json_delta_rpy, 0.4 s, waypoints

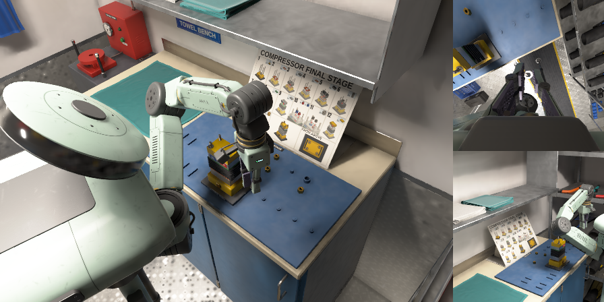R 451 -70 252, 0 0 -100, -20 -98 0, 16. Base. Camera 152 -535 912, 32 64 -70, 85 -52 -9

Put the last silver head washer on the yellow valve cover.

{"arm": {"position": {"x": -1.6, "y": 0.3, "z": 1.1}, "rotation": {"roll": 0.0, "pitch": -0.1, "yaw": 0.0}, "grip": 0.08}, "base": {"forward": 16.3, "left": 73.6, "turn_left": 6.7}}
